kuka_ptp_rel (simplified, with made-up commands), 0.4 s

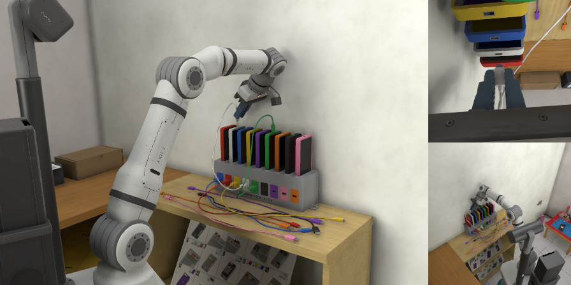R joints -19 25 69 40 83 85, 575 327 268, -14 62 -77, -95 -31 -8, 12. Torso joints 316. Camera -184 -921 532, 45 86 -24, 88 -47 -4

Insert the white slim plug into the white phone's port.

PTP_REL {A1 -0.77, A2 0.15, A3 0.21, A4 0.00, A5 -0.76, A6 0.37}
GRIP(0.0)
